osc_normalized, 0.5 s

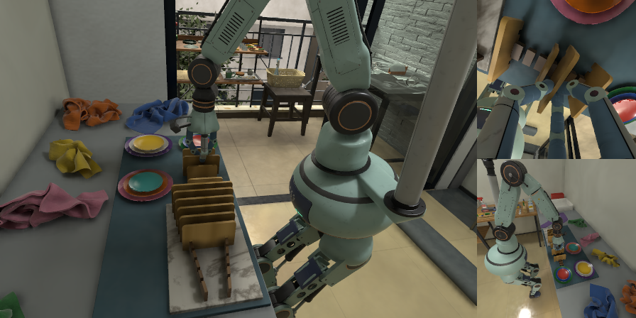R 334 -102 90, 0 0 -100, -2 -100 0, 2, tips 0 -12 146, 6 5 145, -5 5 146. Base. Camera 439 627 548, -24 -81 -53, -97 23 9

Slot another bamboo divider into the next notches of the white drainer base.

[0.014, 0.162, 0.525, -0.094, 0.008, 0.001, 0.95, 0.000, 0.000, 0.000, 0.000, 0.000, 0.000, 0.000, 0.000, 0.000, 0.000, 0.000, 0.000]
